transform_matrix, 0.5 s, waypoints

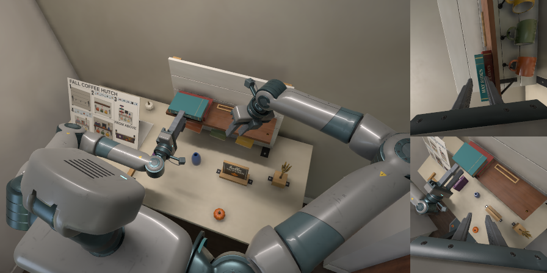R 560 -108 411, 4 35 -93, 58 -77 -27, 40. L 632 143 310, 100 0 0, 0 -1 -100, 35. Base. Camera 13 -217 1200, 52 22 -83, 36 -93 -2
right matrix: 0.816 0.576 0.043 0.560 0.527 -0.773 0.355 -0.108 0.238 -0.267 -0.934 0.411; gripper: 0.040
left matrix: 0.002 -0.001 1.000 0.632 -1.000 -0.006 0.002 0.143 0.006 -1.000 -0.001 0.310; gripper: 0.035
base: 0.000 0.000 0.000

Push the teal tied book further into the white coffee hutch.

right matrix: 0.816 0.576 0.043 0.560 0.526 -0.773 0.355 -0.108 0.238 -0.267 -0.934 0.411
left matrix: 0.002 0.002 1.000 0.659 -1.000 0.001 0.002 0.143 -0.001 -1.000 0.002 0.321
